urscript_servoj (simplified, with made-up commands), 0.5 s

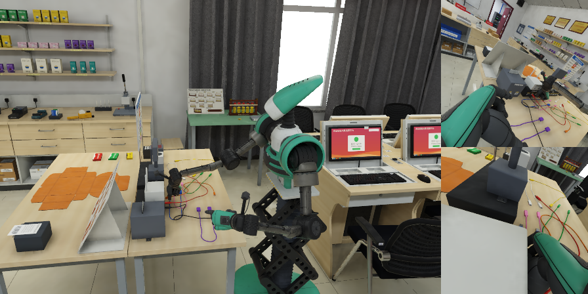R joints 52 -1 -33 45 -10 -98 130, 612 -186 25, 27 2 -96, -23 -97 -9, 0, tips 7 43 104, 18 60 109, 7 45 63, -10 43 55, -22 42 51. L joints 1 25 32 107 95 -90 13, 395 287 218, -14 -90 -41, -99 15 1, 72, tips 15 12 123, 15 -106 124, 6 -44 74, -10 -40 67, -21 -39 60. Torso joints 301. Base. Camera 605 1413 934, -16 -92 -35, -99 16 3
right: servoj([0.9145, -0.0111, -0.5673, 0.7941, -0.1830, -1.7108, 2.2615])
right: rq_move(255)
right: set_thumb([0.007, 0.043, 0.104])
right: set_index([0.018, 0.060, 0.109])
right: set_middle([0.007, 0.045, 0.063])
right: set_ring([-0.010, 0.043, 0.055])
right: set_little([-0.022, 0.042, 0.051])
left: servoj([0.0144, 0.4440, 0.5557, 1.8652, 1.6531, -1.5773, 0.2207])
left: rq_move(64)
left: set_thumb([0.015, 0.012, 0.123])
left: set_index([0.015, -0.106, 0.124])
left: set_middle([0.006, -0.044, 0.074])
left: set_ring([-0.010, -0.040, 0.067])
left: set_little([-0.021, -0.039, 0.060])
set_torso([0.301])
set_base([0.000, 0.000, 0.0000])

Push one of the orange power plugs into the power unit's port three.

right: servoj([0.8789, 0.0016, -0.5724, 0.8764, -0.1887, -1.7405, 2.2562])
right: set_thumb([0.021, 0.065, 0.087])
right: set_index([0.025, 0.028, 0.085])
right: set_ring([-0.011, 0.043, 0.056])
right: set_little([-0.021, 0.042, 0.051])
left: servoj([0.0153, 0.4448, 0.5564, 1.8606, 1.6544, -1.5785, 0.2181])
left: set_index([0.016, -0.106, 0.124])
left: set_ring([-0.010, -0.041, 0.067])
left: set_little([-0.021, -0.039, 0.059])
set_base([0.000, 0.000, 0.0005])
